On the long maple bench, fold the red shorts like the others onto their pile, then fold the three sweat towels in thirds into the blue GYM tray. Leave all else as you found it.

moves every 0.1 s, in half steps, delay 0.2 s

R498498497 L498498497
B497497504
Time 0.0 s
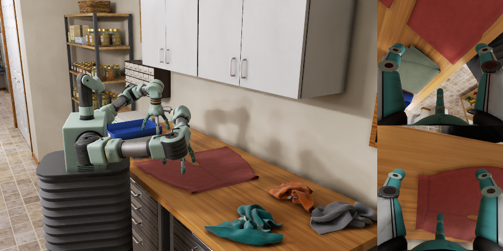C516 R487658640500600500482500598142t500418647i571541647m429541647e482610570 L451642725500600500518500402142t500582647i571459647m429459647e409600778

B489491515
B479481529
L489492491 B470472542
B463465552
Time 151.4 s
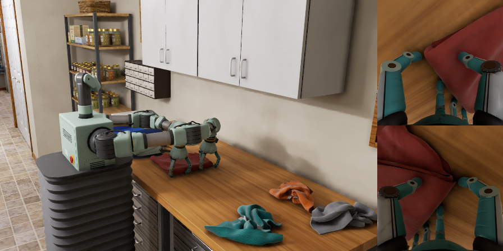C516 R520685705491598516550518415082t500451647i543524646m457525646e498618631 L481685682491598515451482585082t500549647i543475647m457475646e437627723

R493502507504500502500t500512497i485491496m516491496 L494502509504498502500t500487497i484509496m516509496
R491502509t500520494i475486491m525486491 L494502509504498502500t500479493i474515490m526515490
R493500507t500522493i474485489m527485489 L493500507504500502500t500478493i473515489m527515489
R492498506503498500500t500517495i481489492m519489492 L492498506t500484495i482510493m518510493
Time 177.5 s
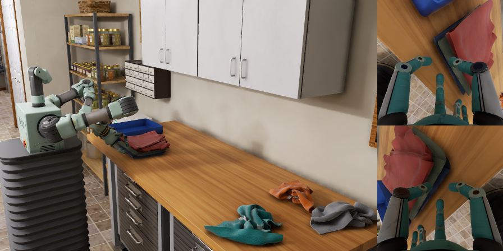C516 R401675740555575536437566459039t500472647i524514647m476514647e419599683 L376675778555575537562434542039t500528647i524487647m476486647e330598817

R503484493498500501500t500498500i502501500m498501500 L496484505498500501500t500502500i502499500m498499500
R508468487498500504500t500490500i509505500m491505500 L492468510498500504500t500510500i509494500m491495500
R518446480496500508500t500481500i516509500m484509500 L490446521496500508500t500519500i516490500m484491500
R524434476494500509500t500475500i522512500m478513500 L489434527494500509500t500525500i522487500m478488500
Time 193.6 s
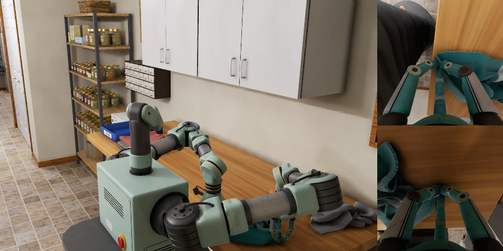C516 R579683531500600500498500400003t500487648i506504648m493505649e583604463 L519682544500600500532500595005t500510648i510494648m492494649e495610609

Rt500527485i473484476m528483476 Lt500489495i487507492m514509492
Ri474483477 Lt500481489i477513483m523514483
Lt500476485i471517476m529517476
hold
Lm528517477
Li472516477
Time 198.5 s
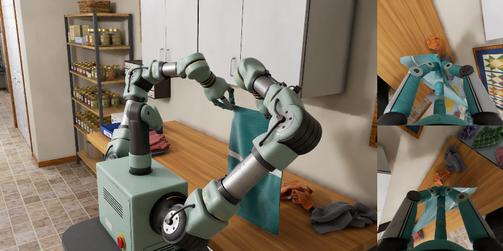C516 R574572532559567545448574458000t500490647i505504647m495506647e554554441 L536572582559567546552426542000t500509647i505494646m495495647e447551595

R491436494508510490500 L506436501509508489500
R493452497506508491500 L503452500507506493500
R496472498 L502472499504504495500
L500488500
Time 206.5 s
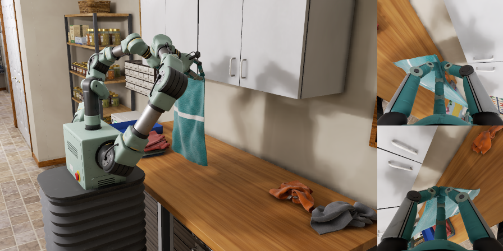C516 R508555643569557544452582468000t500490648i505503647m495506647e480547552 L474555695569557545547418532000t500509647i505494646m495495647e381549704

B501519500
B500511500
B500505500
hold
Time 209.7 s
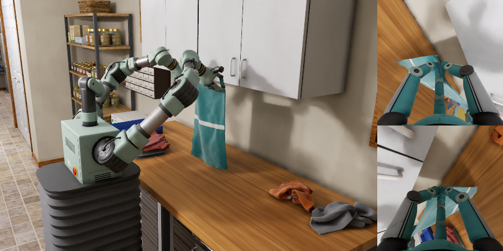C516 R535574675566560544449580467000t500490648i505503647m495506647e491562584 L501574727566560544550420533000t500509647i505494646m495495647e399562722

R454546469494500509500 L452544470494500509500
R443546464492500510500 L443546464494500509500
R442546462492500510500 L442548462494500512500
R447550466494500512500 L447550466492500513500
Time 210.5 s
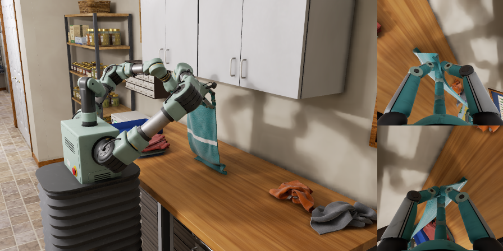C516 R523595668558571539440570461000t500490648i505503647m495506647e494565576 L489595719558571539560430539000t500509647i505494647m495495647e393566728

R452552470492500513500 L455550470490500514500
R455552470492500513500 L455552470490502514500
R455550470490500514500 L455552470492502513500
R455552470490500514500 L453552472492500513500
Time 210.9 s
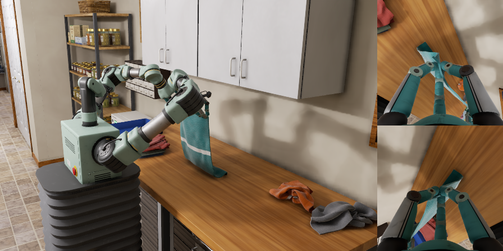C516 R515605662552578535435563457000t500490648i505503647m495506647e496567572 L481605714552578535565437543000t500509647i505494647m495495647e391568731

R455552470492500513500 L455552470492500513500
R455552470492500513500 L455552470492500513500
R455552470492500513500 L455552470492500513500
R453552472490500514500 L455552470490500514500
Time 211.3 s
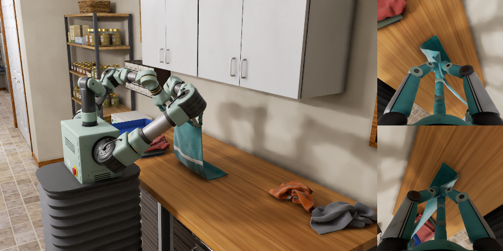C516 R507616656546584530430555454000t500490648i505503647m495506647e498570571 L472616708546584530570445546000t500509647i505494647m495495647e390570733

R455552470490500514500 L455552470490500514500
R455550470490500514500 L455550470490500514500
R455552470491500516500e511518502 L453550472490500514500e506516508
R453550472491500516500 L453550472490500514500
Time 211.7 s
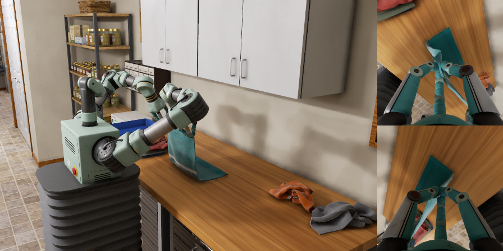C516 R499625652539588526426547451000t500490648i505503647m495506647e500573570 L465625703539588526574453548000t500509647i505494647m495495647e390574736

R452550470491500516500 L453552472490500514500
R453550472490500514500 L454552469491500516500
R455552470490500514500 L455550470491500516500
R455552470489500515500 L455550470490500517500
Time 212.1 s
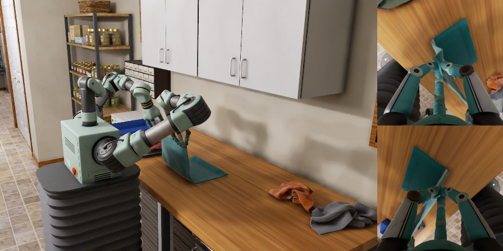C516 R490636645530593520422536449000t500490648i505503647m495506647e502576570 L455637697530593520578464551000t500509647i505494647m495495647e391577738

R455552470490500517500 L455550470489500515500
R455550470491500516500 L454552469490500514500
R455548470490500514500 L455550470490500514500
R460540474492500513500 L463540475492500513500
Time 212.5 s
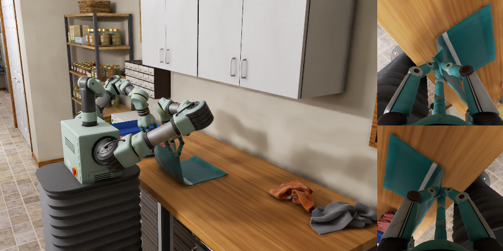C516 R481647640520597513419524447000t500490648i505503647m495506647e505581572 L447647692520597514581475553000t500509647i505494647m495495647e394582740

R470530482494500509500 L472528481494500509500
R483516490 L482516488496500505500
hold
R496500498498500501500
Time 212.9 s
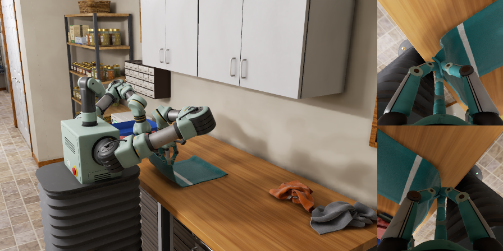C516 R474655635513599509418516446000t500490648i505503647m495506647e507587574 L440654687513599509582484554000t500509647i505494647m495495647e397588741

hold
hold
hold
hold
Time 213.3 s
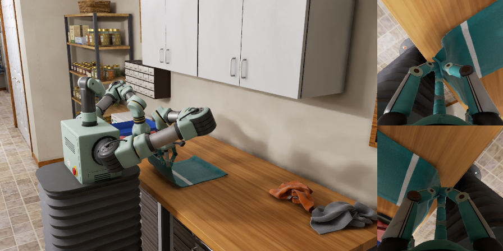C516 R473656634512599507417514446000t500490648i505503647m495506647e508587575 L439656686512599508583486555000t500509647i505494647m495495647e397588741

hold
R500498500 L500498500
hold
hold
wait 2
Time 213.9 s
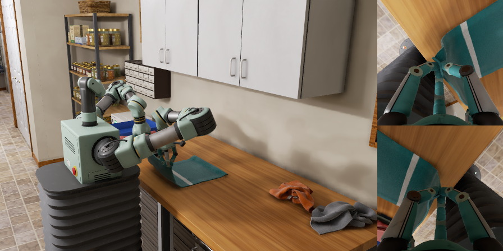C516 R473656635512599507417514446000t500490648i505503647m495506647e508587575 L439656686512599508583486555000t500509647i505494647m495495647e397588741

hold
R506492505496500505500 L506494505497500507500
R516488513494500512500 L517490515492500513500
R532486524488500521500 L532488524488500521500
R541490530484500526500 L541488530484500526500
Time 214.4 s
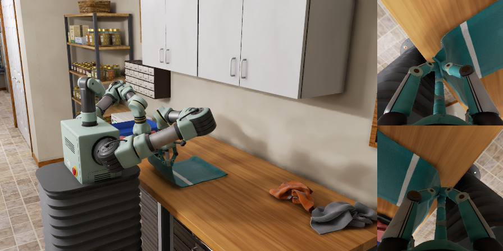C516 R474656635511599507417513445000t500490648i505503647m495506647e508588575 L440656687511599507583487554000t500509647i505494647m495495647e397589741

R543496531483500529500 L543496531482500527500
R542504529486500525500 L542504529483500524500
R537518525486500522500 L537518525486500522500
R534528525487500519500 L533528523487500519500
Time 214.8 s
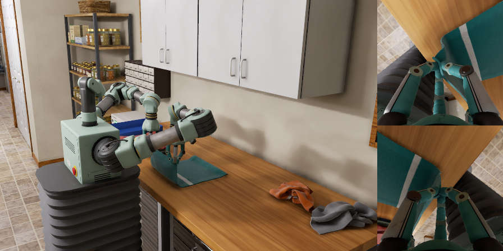C516 R481655641493600496417492445000t500490647i505503647m495506647e509590577 L447655693493600496583508555000t500509647i505494647m495495647e398590742

R532540522487500519500 L532538522487500519500
R535544522488500521500 L533544523487500519500
R535548522488500521500 L535548522488500521500
R535546522488500521500 L535548522488500521500
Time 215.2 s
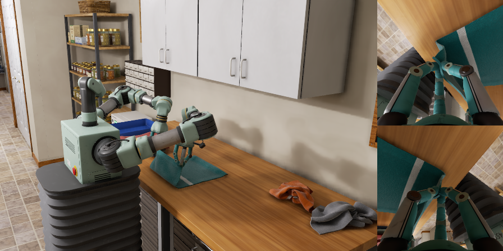C516 R488661645480597487419476447000t500490647i505503647m495506647e510595583 L454661697480597486581524553000t500509647i505494647m495495647e404595741

R535544522487500519500 L536544521487500519500
R533540523487500519500 L535540522487500519500
R533538523487500519500 L533536523488500521500
R533536523488500521500 L533536523488500521500
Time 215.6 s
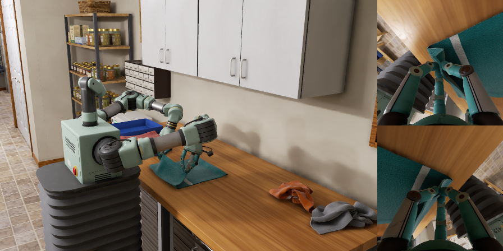C516 R495670650466592478423460450000t500490647i505503647m495506647e510602591 L461670702467592478577540550000t500509647i505494647m495495647e413602738

R535538522488500521500 L533538523488500521500
R535536522488500518500 L535538522488500518500
R527532518489500515500 L528530519490500517500
R519522513494500512500 L521520512494500512500
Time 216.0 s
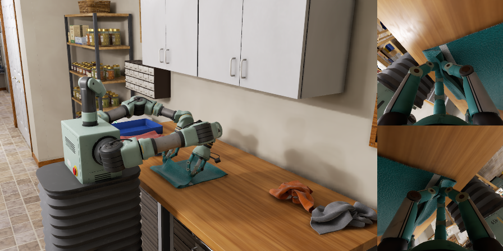C516 R501677654454584470430445454000t500490647i505503647m495506647e508609604 L467677706454584470570555546000t500509647i505495647m495495647e424608731

R507510507497500507500 L508510504496500505500
L500502500
hold
hold
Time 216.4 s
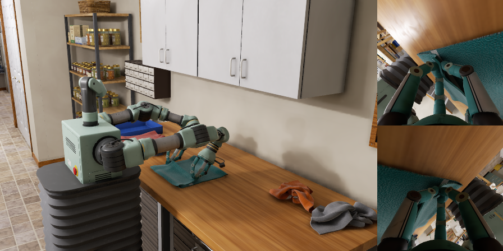C516 R505681657448579467434439456000t500490647i505503647m495506647e504615615 L471681709449579466566562544000t500509647i505495647m495495647e432614724

hold
hold
hold
R497498495 L495498496
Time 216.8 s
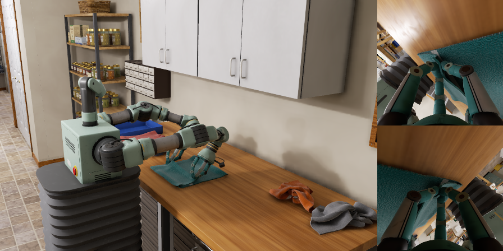C516 R505681657448579467434439456000t500490647i505503647m495506647e504615615 L471681709449579466566561544000t500509647i505495647m495495647e432614724

R494498495
hold
hold
L495498496
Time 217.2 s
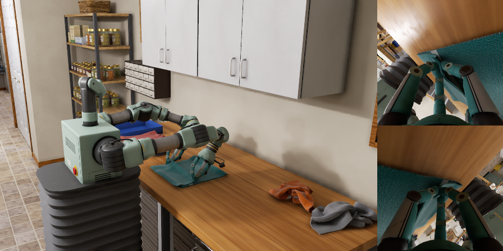C516 R505681657448579467434439456000t500490647i505503647m495506647e504615615 L471681709449579466566561544000t500509647i505495647m495495647e432614724

hold
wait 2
R503500500498500501500 L501498502500500503500
R509502503497498502500 L506500505498500504500
R513502505495498503500 L511502509
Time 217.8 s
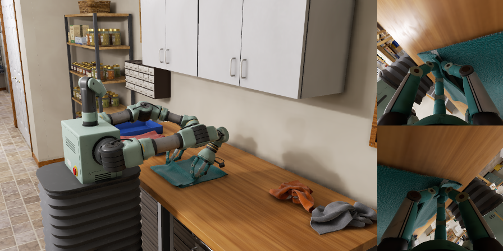C516 R505681657448579467434439456000t500490647i505503647m495506647e504615615 L471681709449579466566561544000t500509647i505495647m495495647e432614724

R512502506 L510502508500502503500
R505500504 L505500504
R498498501
L495498496500500500500
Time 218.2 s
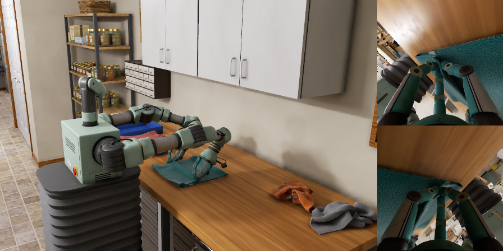C516 R508682658447577465435437457000t500490647i505503647m495506647e501617621 L473682710447578465565563543000t500509647i505495647m495495647e436616720

hold
hold
hold
hold
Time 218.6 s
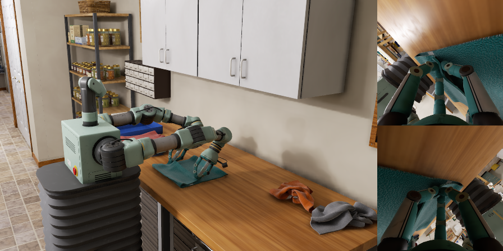C516 R508682659447577465435437457000t500490647i505503647m495506647e500618623 L474682711447577466565563542000t500509647i505495647m495495647e437617718

R493498493 L493496497
L492496496
R493496493
hold
hold
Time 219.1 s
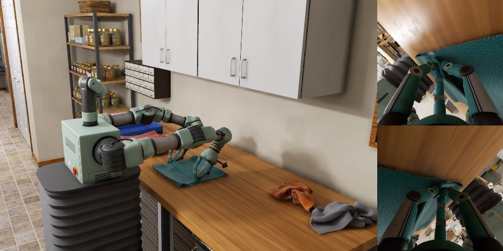C516 R508682659447577465435437457000t500490647i505503647m495506647e500618622 L474682711447577466565563542000t500509647i505495647m495495647e437617718

R494498495
hold
R497498495t500521487i477486480m523484480 L496498498t500481488i479515482m522515481
R499498498t500506494i493495491m508493491 L498498501499498498500t500495495i493506492m507506492
R503498500500500497500t500490498i511506498m489503498 L505498504500498497500t500511499i511496499m489496499
R508496504504500495500t500484500i518509500m482507500 L510496508504498495500t500517500i517492500m482492500
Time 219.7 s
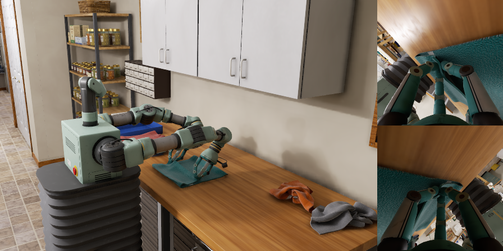C516 R508682659447577465435437457000t500490647i505504647m495506647e501618622 L474682711447577466565563542000t500509647i505495646m495495646e437617718

R513494508505500494500t500483501i520511502m481508501 L513496508505500494500t500518501i520491501m480491501
R517492510504500492500t500489501i514507502m487507502 L515492511504500492500t500511501i513494502m487493502
R517492510504500492500t500497500i505503500m495503500 L517490510504500492500t500503500i505498501m495497501
R516490509504500492500 L514488510504500492500
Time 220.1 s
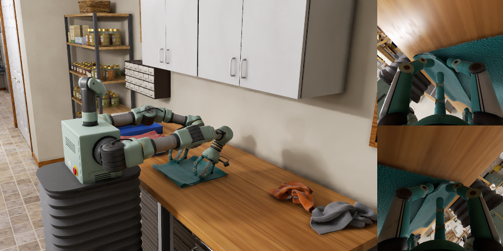C516 R511681661449579466434439456028t500476647i518511646m481511646e499619624 L477682713449579466566561544028t500524646i518489646m482489646e439618716

R511488505506500491500i499500500m501500500 L510488508504500492500i499500500
R507486503506500491500 L506488505506500491500t500499500
R503484498506500491500 L500488503506500491500
R497486492506500491500 L494484499508500490500
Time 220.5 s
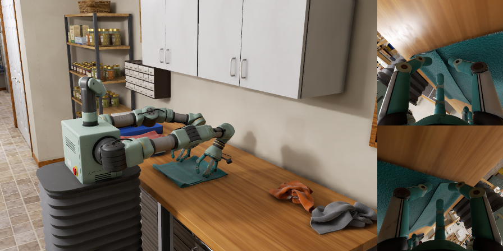C516 R515680664454583469431444454038t500473647i523514646m477514646e495621629 L481680716454583469569556546038t500527646i523487647m477486647e441619712

R491484491508500487500 L492482496509500489500e471478535
R490480492510500486500e530466442 L491480494510500486500e467478540
R491478494511500485500 L491480494510500483500e464474540
R491476494511500485500 L491476494510500483500e468476535
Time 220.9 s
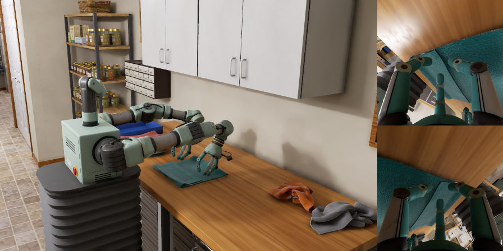C516 R516678664459587472428450452038t500473647i523514647m477514647e499614624 L482678716458587472572550548038t500527646i523487646m477486647e438614717

R489474495510500483500 L491474494509500484500e469478529
R488472494510502483500 L488472494510500486500e471478525
R487472492510502486500 L485472493510498486500e468476525
R484470491510500486500 L484470491509500484500
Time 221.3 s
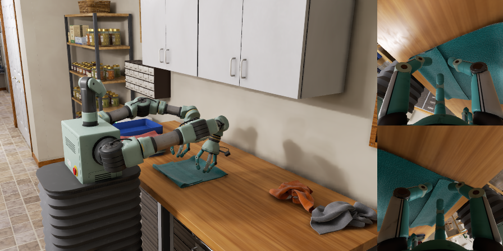C516 R515674664469593479423463449037t500473647i523514647m477514647e504608613 L481674716469593479577538551038t500527646i523487646m477486647e430608725

R483472490510500486500 L484472491509500484500
R484474491509500489500 L484474491506500488500
R488484494505500494500 L488482494504500492500
hold
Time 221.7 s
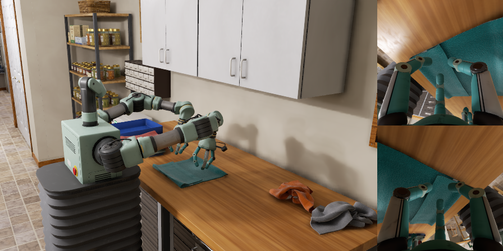C516 R514669663477596484420472447037t500473647i523514647m477514647e507603604 L479669715477596484580528553038t500527646i523487646m477486647e422603731

hold
hold
R496498498
hold
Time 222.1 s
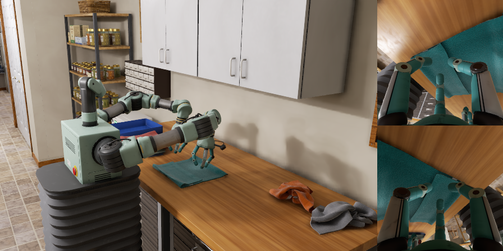C516 R513668662480597487419476447037t500473647i523514647m477514647e508601602 L478667715480597486581524553038t500527646i523487646m477486647e420602733

hold
hold
R500496500 L499498498
hold
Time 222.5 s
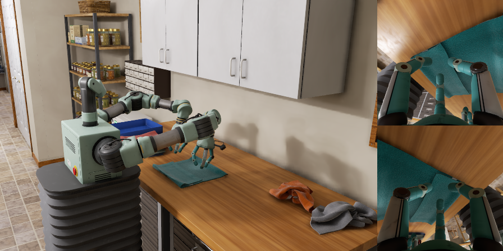C516 R512667662480597487419476447037t500473647i523514647m477514647e508601602 L478667714480597486581524553038t500527646i523487646m477486647e420602733

L499498498
R499498498
hold
hold
R482498495504500495500t500496500i504502500m496502500 L490496485504500495500t500505500i504498500m496498500
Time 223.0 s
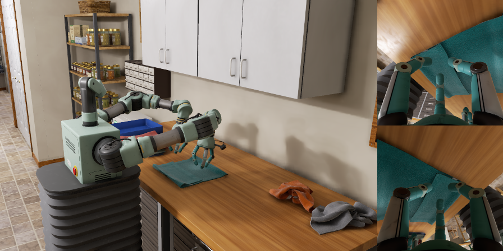C516 R513667663480597487419476447037t500473647i523514647m477514647e507601602 L478668715480597486581524553038t500527646i523487646m477486647e420602733

R464498494508500490500t500494500i506503500m494503500 L481498469508500490500t500507500i505497500m495497500
R442498490510500483500t500494500 L468498451511500485500t500506500i505497500
R425500487512500479500 L456500440513498481500
R419502486516500477500 L449500438516500477500
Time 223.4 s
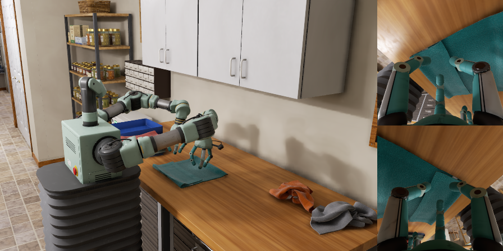C516 R509668662484598489418481446046t500469647i527516647m473515647e508601599 L477668711484598489582519554046t500532646i526485647m473485647e418601734

R421504484516500477500 L447504442516500477500
R426510481514500478500 L446510447514500478500
R431516478513500481500 L444516451512500479500
R436526467512500482500 L442526455512500482500
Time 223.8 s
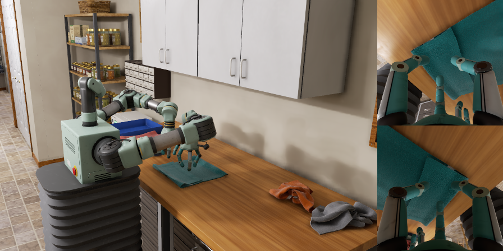C516 R495669660499600499417499445050t500467647i529517647m471517647e510600592 L468668700498600500583502555050t500533646i529484647m472484647e411600738

R441534461512500482500 L441534461510500483500
R451534461510500486500 L448534468510500486500
R464526469508500490500 L460526477506498488500
R480514482 L476514487
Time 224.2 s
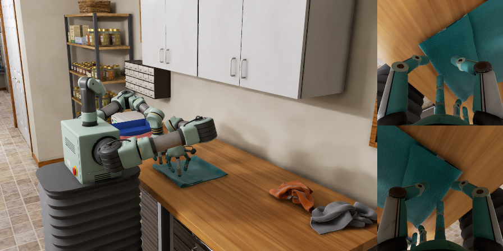C516 R484674654512599507418514445051t500467647i529517647m471517647e510600590 L458674693511599507583487554050t500533646i529483647m472484647e408602741

hold
hold
R499498498
hold
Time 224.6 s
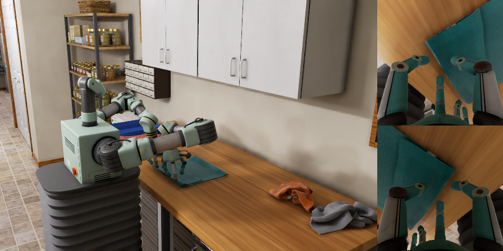C516 R481677651515598510418517445051t500467647i529517647m471517647e511602590 L454677691515598510582482555050t500533646i529483647m472484647e407604742

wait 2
R499504498 L499504498
R499510498 L499510498
R499518498 L499520498500502500500
R497524500502502499500 L499524498
